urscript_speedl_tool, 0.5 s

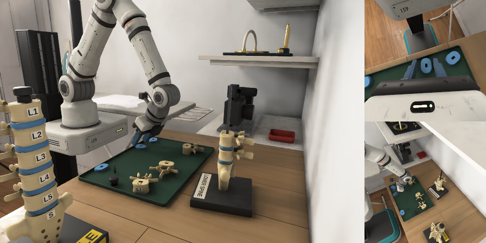R -150 308 809, -46 81 37, 63 0 78, 42. Camera 1163, 0 28 96, 100 -1 0

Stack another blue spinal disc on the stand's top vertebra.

speedl(in_tool([-0.013, 0.001, 0.017, 0.00, 0.01, 0.00]), a=5)
rq_move(172)
